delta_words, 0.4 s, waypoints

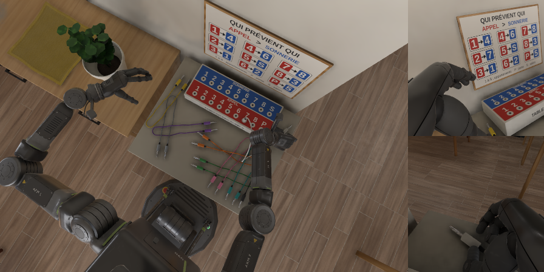R 376 1044 179, 27 85 46, 87 0 -50, 11, tips 18 29 106, 17 65 108, 6 44 74, -10 40 66, -21 39 60. L -231 823 303, 71 71 1, -54 55 -63, 96, tips 15 12 123, 21 -106 124, 4 -106 125, -13 -107 122, -28 -104 102. Base. Camera 1050, 0 99 15, 100 0 0

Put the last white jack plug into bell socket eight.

R left 1 down 13 away 1 tipaway 0 close 1t500500500i500499500m500500501r500500500l500500500 L left 1 B500500500
